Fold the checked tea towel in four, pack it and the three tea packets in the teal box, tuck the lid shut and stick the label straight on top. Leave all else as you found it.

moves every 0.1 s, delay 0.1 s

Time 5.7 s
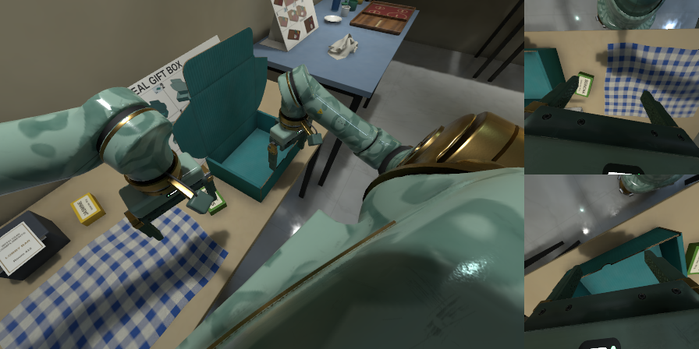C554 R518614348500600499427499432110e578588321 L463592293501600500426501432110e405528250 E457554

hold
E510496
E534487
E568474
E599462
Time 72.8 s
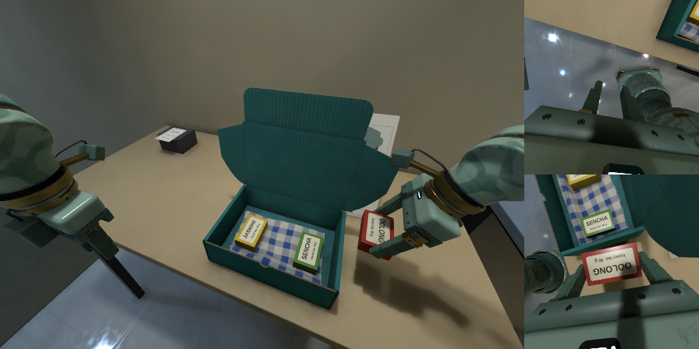C538 R550584313463591519544500590088e629535263 L432576298501600505594500466033e369531260 E500538

R446503518500497501500e464494551
R446503518500498501500
R447502518500498501500
R448504518501497501500
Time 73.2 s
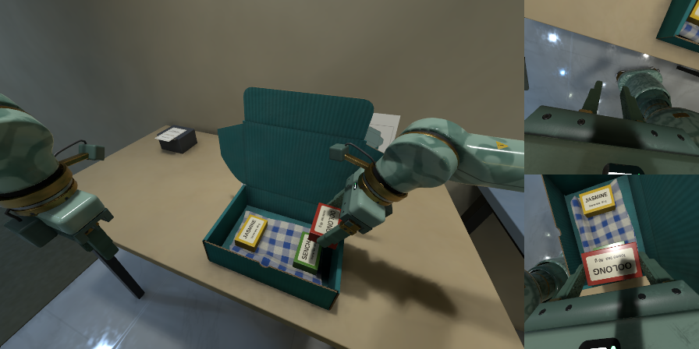C538 R527586320462591516540501592088e612533283 L432576298501600505594500466033e369531260 E500538

R456513515
R467523511500499500500
R481537507
R493546503
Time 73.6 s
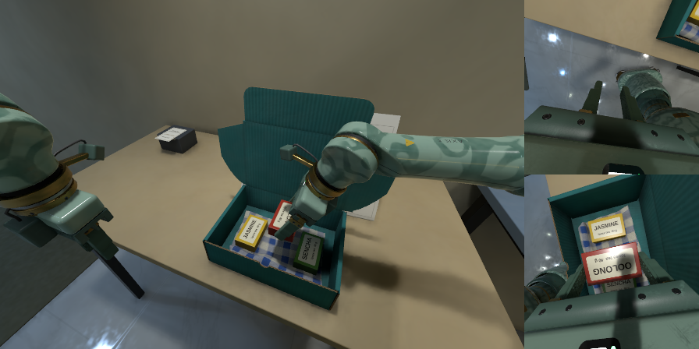C538 R510593326461591515538501593088e599538294 L432576298501600505594500466033e369531260 E500538

R499540501501500501500
R501527500
R501516500
R501511500500500500510
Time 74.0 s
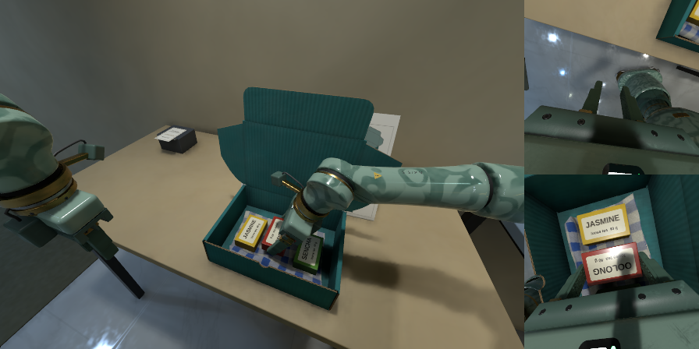C538 R509608326461591516538500593088e598546294 L432576298501600505594500466033e369531260 E500538

hold
R500501499
R500500499
hold
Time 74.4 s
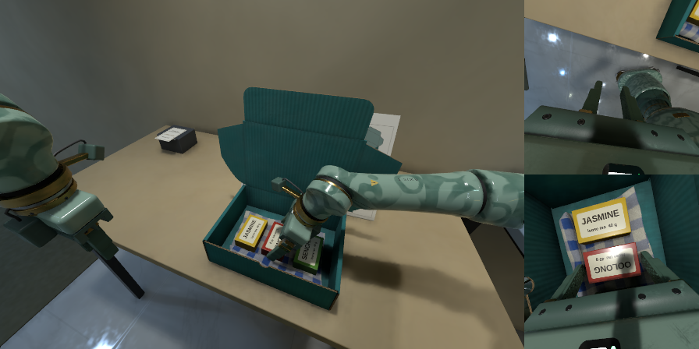C538 R509610326461591515537500593098e598546294 L432576298501600505594500466033e369531260 E500538

hold
hold
R500478500e501484500 L508491516500514500500
R501457500 L516482533500527500500
R504450498 L520478539500532501500
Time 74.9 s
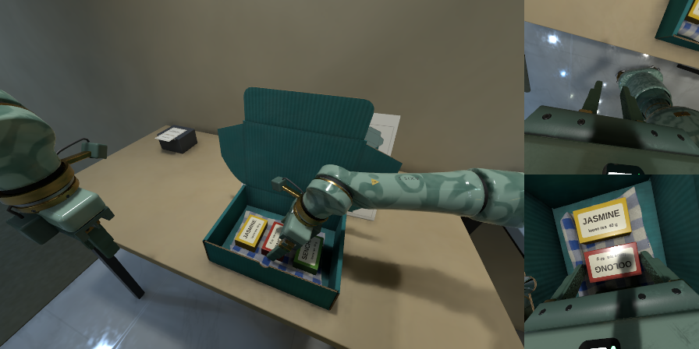C538 R509604327461591516538500593098e599541294 L435574303502600505588500453033e373529266 E500538

R509454495500498498483 L520479539500532501500
R519459491499494494500 L519478539500533500500
R530465486498490489475 L519478540500533500500
R537468483497488487500 L519478539500532500500
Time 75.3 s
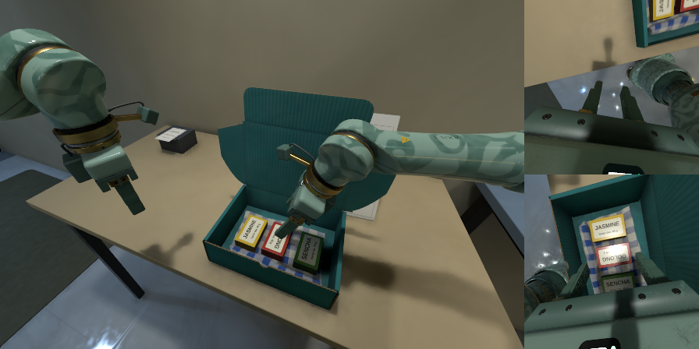C538 R515586324465593513532499595067e603529290 L443565320503600502557500418033e385521278 E500538

R541469482497487487484 L520478540501533500500
R542470482497487486500 L519478539501533500500
R542470482497487486484 L518480536501531500500
R541470482497487486500 L511486523501519500500
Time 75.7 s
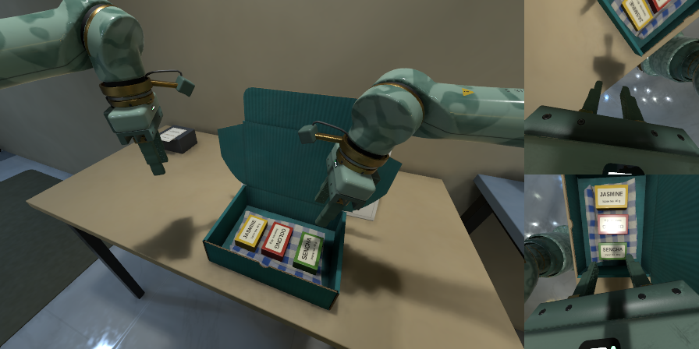C538 R532572317482598505514498599035e609517282 L451556337503600500512499401033e401513287 E500538

R539472483497488487500 L504494508501507500500
R524481488498493491500
hold
R502500500
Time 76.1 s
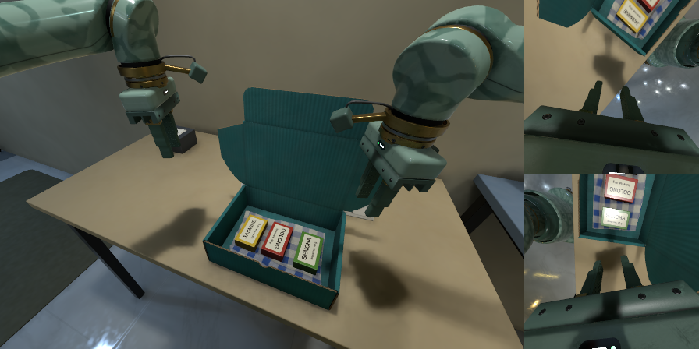C538 R545563311496600501500499600033e611511277 L453553341504600500500500400033e403512289 E500538

hold
B500501499
B499507491
B497517476
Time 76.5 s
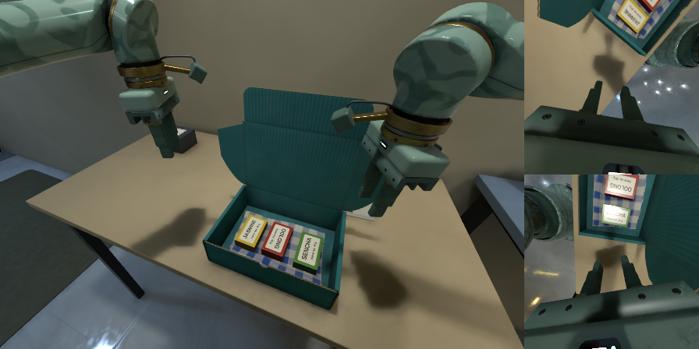C538 R545563311496600500500500600033e611511276 L453553341504600500500500400033e402512289 E500538

B495529460
B494540446
B494547436
B494550432
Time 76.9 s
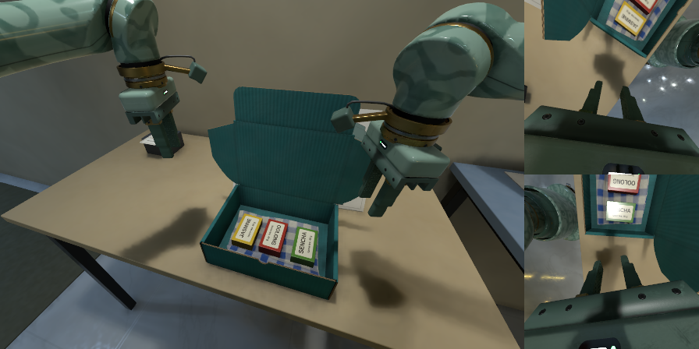C538 R545563311496600500500500600033e610511274 L453553341503600500500500400033e402512290 E500538

B494549433
L500500500 B495545438
B495538448
B496528462
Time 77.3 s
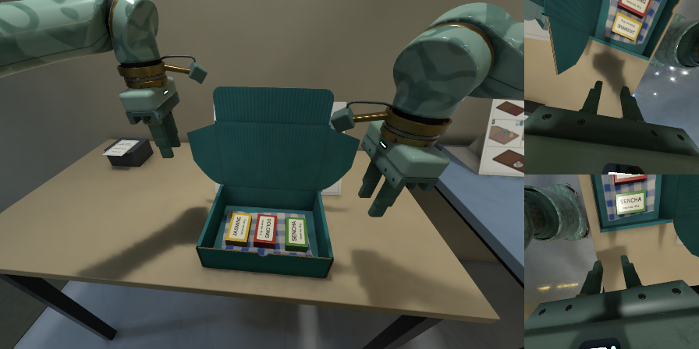C538 R546563311497600500500500600033e611511275 L453553341504600500500500400033e403512290 E500538

B497516478
hold
hold
hold
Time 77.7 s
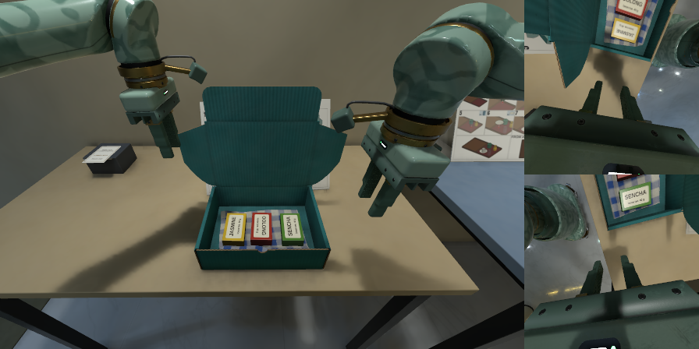C538 R546563311497600500500500600033e611511277 L453554341504600500500500400033e403512288 E500538

hold
hold
hold
hold
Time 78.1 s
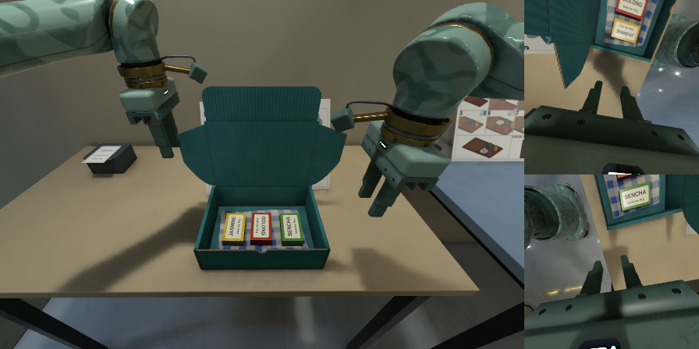C538 R545563311497600500500500600033e611511277 L453554341504600500500500400033e403512288 E500538

R503490521 L499495508
R506480542 L497491516
R508476551 L498491519
R508477550 L498491518
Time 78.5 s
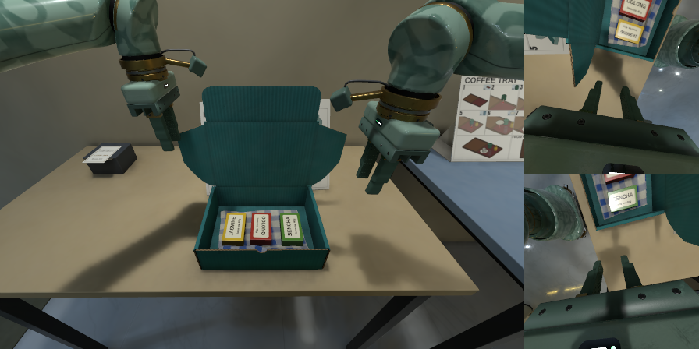C538 R548556326496600500500500600033e606508280 L452551346504600500500500400033e407510290 E500538

R506478549 L499491518501499500500
R504481547501501500500 L500492517
R501486545 L501494517
R497492543 L502495516
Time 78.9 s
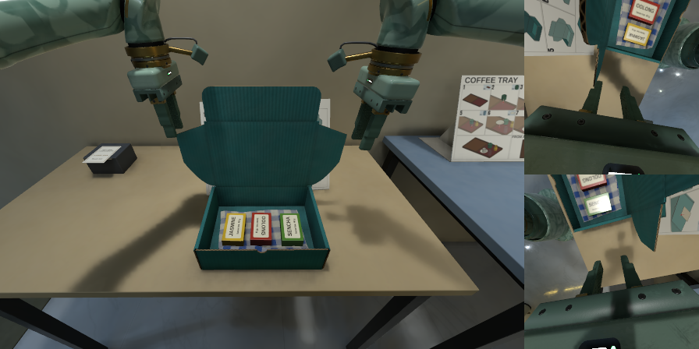C538 R549548346496600500501501600033e592504287 L452548354504600500501500400033e415509293 E500538

R493497540 L503496516
R491500535 L503498514
R493501521 L503499508
R497500508
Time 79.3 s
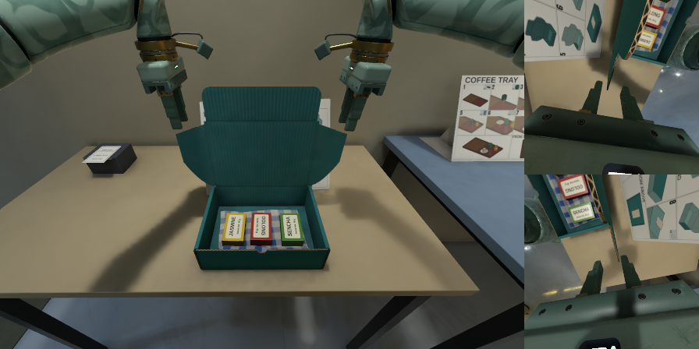C538 R546548360496600500501500600033e576507294 L453547360504600500501500400033e424509295 E500538

L500498499501500501500
hold
R500500499
hold
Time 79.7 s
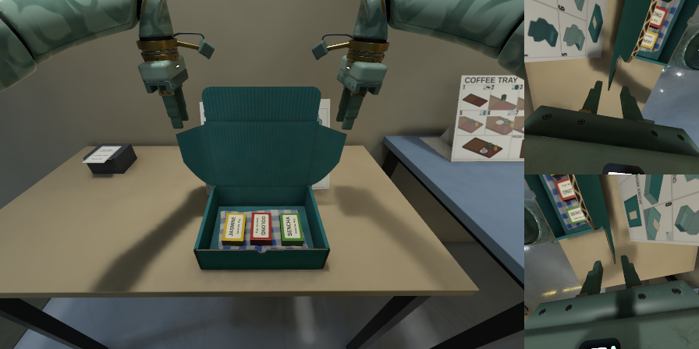C538 R546548361496600500501500600033e576507294 L453547360503600501501501400033e424509295 E500538

R499503500500500500495 L501503500500500500495
R498511501 L501511500
R498517502500499500500 L501518501
R498518502500499500496 L501519502500501500496
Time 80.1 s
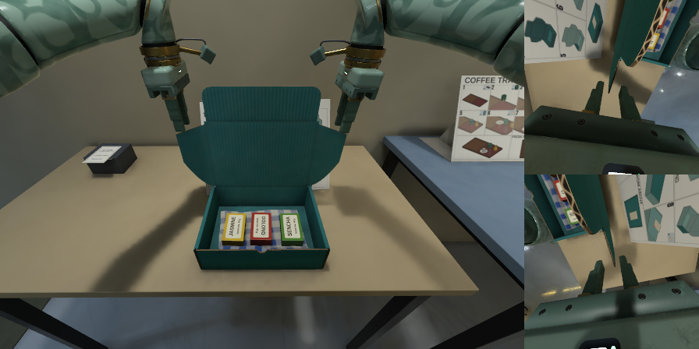C538 R546552361496600500500500600028e576509295 L454551361503600501501501400028e423511296 E500538

R498515501 L501515501
R499510500500500500496 L500510500500500499496
R500505499 L500506499
hold
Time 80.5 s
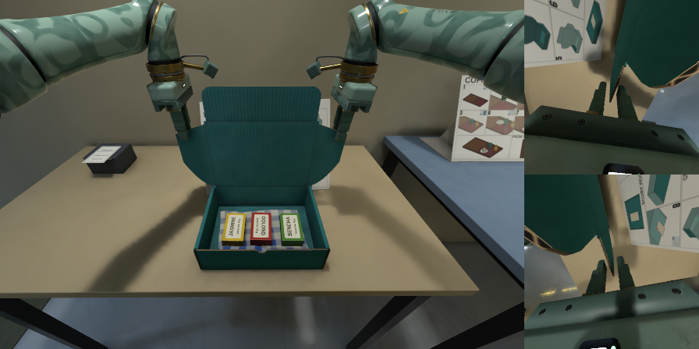C538 R545557362496600500500500600020e577511296 L454557361504600500501500400020e421514297 E500538

hold
hold
R500499499501500500496 L500499499500500500496
hold
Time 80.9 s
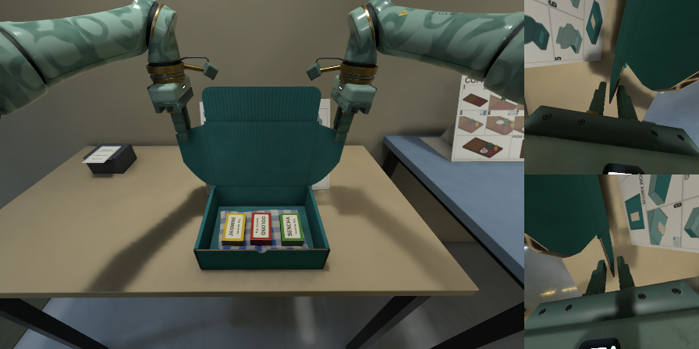C538 R545558362496600501500499600016e578511296 L454557361504600500501500400016e421514297 E500538

R500499500500500500496 L500499499500500500496
hold
R500500499500500500497 L500500500500500500497
hold
